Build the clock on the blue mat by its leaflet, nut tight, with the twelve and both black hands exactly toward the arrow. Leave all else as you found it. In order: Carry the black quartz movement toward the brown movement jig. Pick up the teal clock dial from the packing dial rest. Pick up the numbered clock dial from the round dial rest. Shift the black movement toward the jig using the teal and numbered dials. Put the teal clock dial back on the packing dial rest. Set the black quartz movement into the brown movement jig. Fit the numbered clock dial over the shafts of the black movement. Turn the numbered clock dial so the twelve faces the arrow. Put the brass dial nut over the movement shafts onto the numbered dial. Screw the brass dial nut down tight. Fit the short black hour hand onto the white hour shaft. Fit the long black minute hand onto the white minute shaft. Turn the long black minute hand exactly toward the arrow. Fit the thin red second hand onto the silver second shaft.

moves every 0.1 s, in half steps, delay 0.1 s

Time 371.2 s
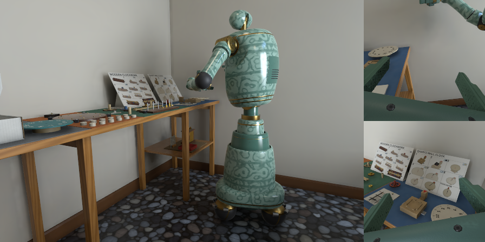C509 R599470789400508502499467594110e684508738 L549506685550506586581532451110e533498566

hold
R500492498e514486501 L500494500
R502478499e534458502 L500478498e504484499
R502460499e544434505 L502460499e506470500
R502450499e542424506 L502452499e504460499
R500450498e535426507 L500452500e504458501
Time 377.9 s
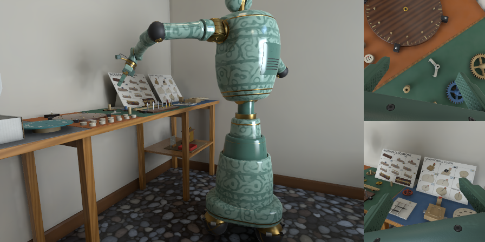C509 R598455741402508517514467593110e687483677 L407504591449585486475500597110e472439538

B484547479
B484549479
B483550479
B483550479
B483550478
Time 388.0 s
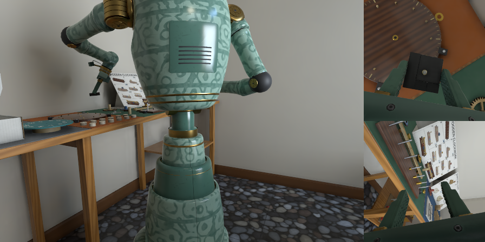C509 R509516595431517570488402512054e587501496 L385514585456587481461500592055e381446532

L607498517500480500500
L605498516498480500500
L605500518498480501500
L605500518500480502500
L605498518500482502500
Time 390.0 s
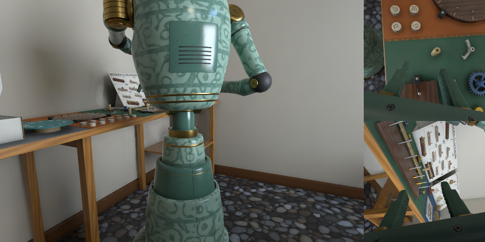C509 R509516595431517570488402512054e587501496 L442513595462585464431500572049e421443561

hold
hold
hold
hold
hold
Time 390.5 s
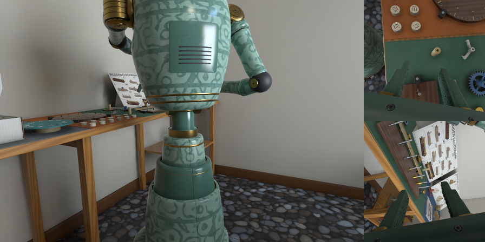C509 R509516595431517570488402512054e587501496 L443513595462585463431500572049e421443561

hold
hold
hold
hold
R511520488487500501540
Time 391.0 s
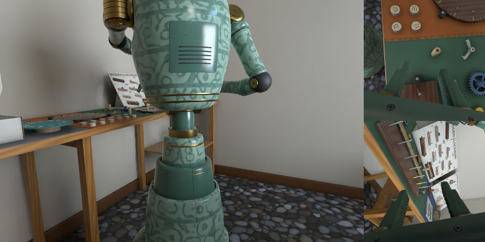C509 R509516595431517570488402512054e587501496 L442513595462585463431500572049e421443561

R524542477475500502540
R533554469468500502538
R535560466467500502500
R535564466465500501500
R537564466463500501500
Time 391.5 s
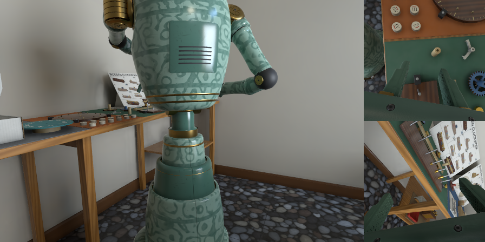C509 R517531587431535563490409540110e593497491 L443513595462585463431500572049e421443561

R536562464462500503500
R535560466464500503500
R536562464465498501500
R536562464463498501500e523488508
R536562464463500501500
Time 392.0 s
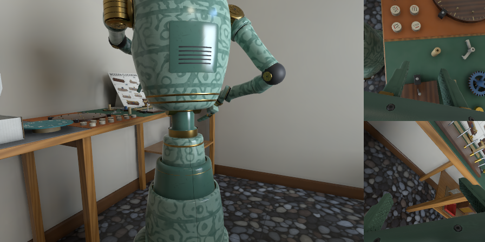C509 R529549577430555545491430571110e600493492 L443513595462585463431500572049e421443561

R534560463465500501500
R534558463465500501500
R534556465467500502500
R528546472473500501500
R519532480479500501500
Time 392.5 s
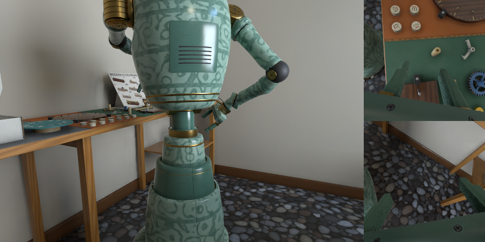C509 R537563569429564530493452587110e605491496 L443513595462585464431500572049e421443561

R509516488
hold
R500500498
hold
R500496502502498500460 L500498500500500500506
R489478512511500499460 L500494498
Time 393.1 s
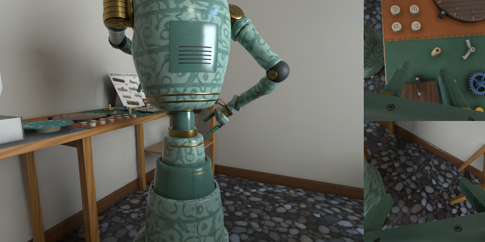C509 R538565567429565526492456589089e606491498 L443513595462585463431500572055e421443561

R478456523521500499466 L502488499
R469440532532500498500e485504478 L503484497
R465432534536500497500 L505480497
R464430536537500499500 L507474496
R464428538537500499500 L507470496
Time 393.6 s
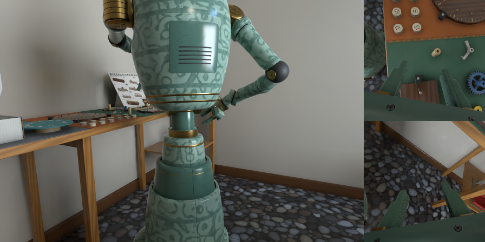C509 R530549575430557543491433574055e602492493 L444509594462585464431500572055e420440561

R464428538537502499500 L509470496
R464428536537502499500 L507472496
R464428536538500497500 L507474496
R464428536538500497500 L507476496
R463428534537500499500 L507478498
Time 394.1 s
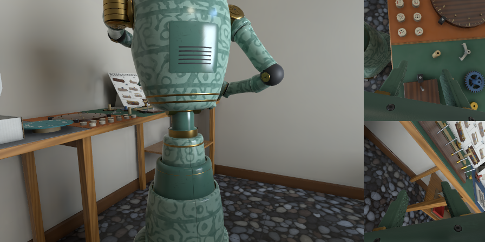C509 R520530586431540560489412546055e595496491 L446502593462585464431500572055e420434561

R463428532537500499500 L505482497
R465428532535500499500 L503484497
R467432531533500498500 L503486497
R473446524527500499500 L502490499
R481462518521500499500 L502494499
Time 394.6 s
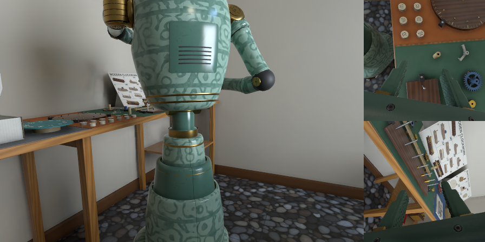C509 R511514593431522569488403519055e587501494 L447498593462585464431500572055e420431561

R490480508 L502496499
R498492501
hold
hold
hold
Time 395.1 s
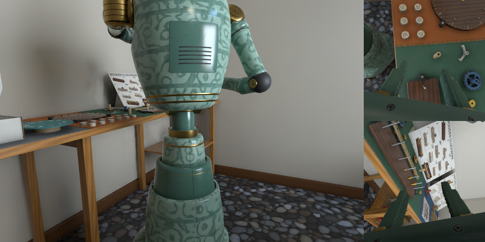C509 R509510595431518570488402513055e587501495 L447497593462585464431500572055e421430561

L502502499500500498500
L511510497501500496500
L526522494504500491500
L541532492506500485500e496536499
L555540487509500482500e489550493
L567546486512498476500e490558491
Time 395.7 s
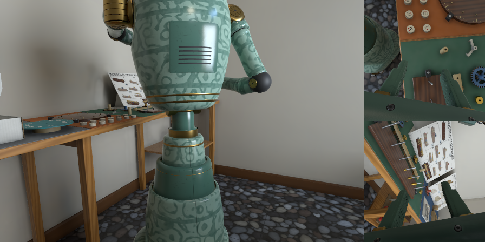C509 R509510595431518570488402513055e587501495 L455504591471590467431504572055e420438561

Re493502496 L580546485514494468500e488564489
L592542488518490461500e489574485
L601534492521486456500e485584476
L607522500525480451500e487590468
L605506510526474445500e486596457
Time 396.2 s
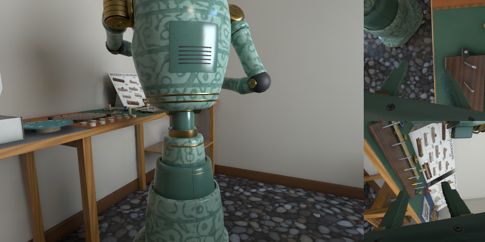C509 R509510595431518570488402513055e586502495 L478514589503598480428516568055e417458556

L595486524530466439500e486598447
L575468537534458438500e486600435
L552452548533450436500e490600425
L534446546524444436500e500600418
L515446539515440434500e512596410
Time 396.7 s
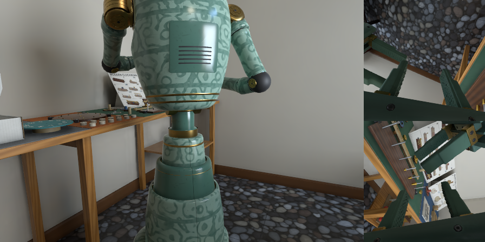C509 R509510595431518570488402513055e586501495 L499505599559578522423546544055e415484539

L491446537510438435500e519588402
L458450537507434438500e522580394
L433462530504434441500e528572389
L417476520500434442500e535562387
L403488509497436446500e539550386
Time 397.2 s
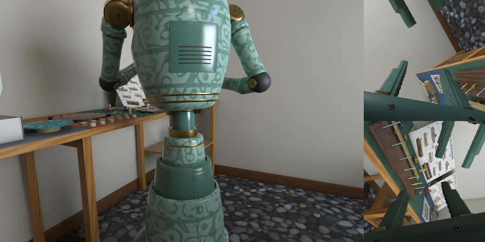C509 R509510595431518570488402513055e586501495 L486494607566538564446584505055e422503512

L387498497498438452500e539538386
L378508486498440458500
L372516474501442465500
L375520464501446473500
L381520456501452480500e533502409
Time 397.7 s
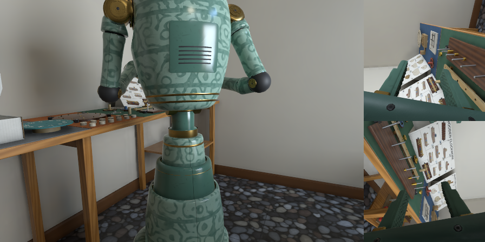C509 R509510595431518570488402513055e586501495 L457496603538521590480597486055e431510483

L392518452500456484500e526496420
L405516451501462488500e526492430
L421514453502468492500e525490440
L436510459501474496500e520490452
L451506467500480498500
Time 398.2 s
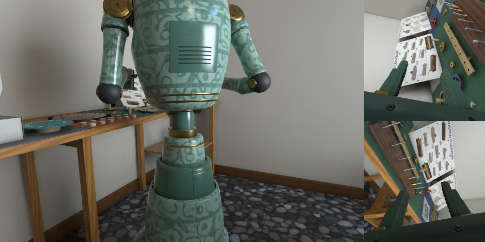C509 R509510595431518570488402513055e586501495 L431500591507518598498598482055e436508465

L467504477500488498500
L484502488500494500500
L495500495
R500500500 L500500500500498500500
hold
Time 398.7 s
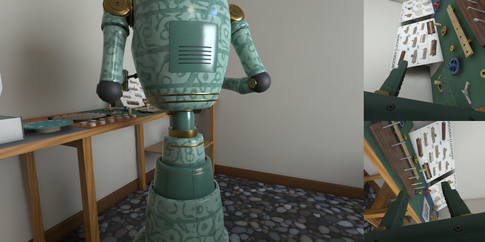C509 R509510595431518570488402513055e586501495 L425501586499518598500598482055e438507462

L500498500
B500500501
B500500505
B499499513
B499499521
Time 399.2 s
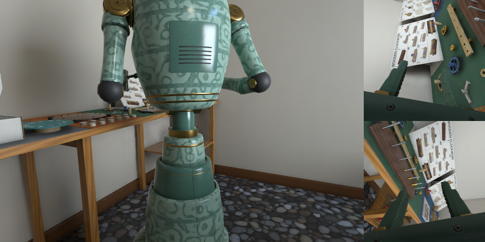C509 R508510595430518569488402513055e586501496 L424501585498518598500598482055e439507461

B498498530
B498498537
B498497545
B498497551
B497497558
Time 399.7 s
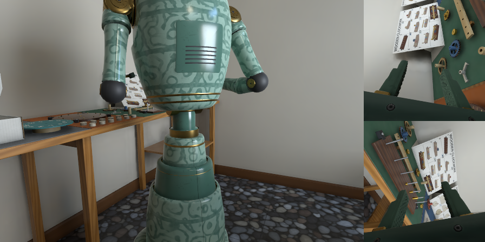C509 R496510594422518559486402511055e586501507 L414501573485518597503598483055e446507451

B496497564
B496496569
B496495573
B496495577
B496495580
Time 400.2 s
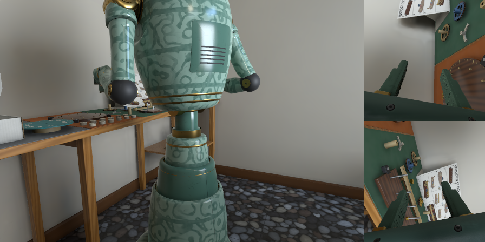C509 R473510587409518538484402507055e581501527 L399501546461518590507598484055e461507436

B496495582
B496495583
B496495583
B496495583
B496495582
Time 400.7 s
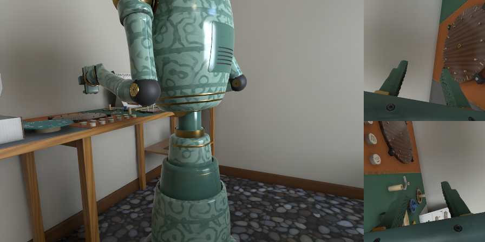C509 R446510570402518505482402501055e570501548 L390501506433518572512598487055e483507424

B496496580
B497496576
L500500500 B497496573
B496496569
B496496564
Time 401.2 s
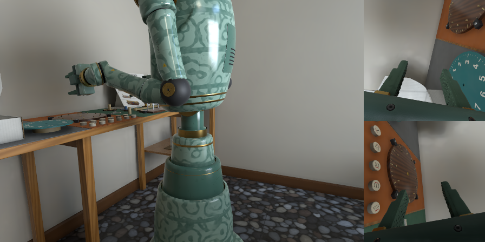C509 R430510551404518480483402497055e554501563 L392501475417518552515598491055e506507420

B497496558
B498497551
B498497544
B498498538
B498498530
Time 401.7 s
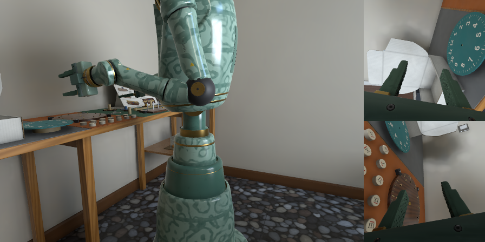C509 R421510534410518461484402493055e542501570 L399501453408518535517598494055e521507421

B499499522
B499499513
hold
hold
hold
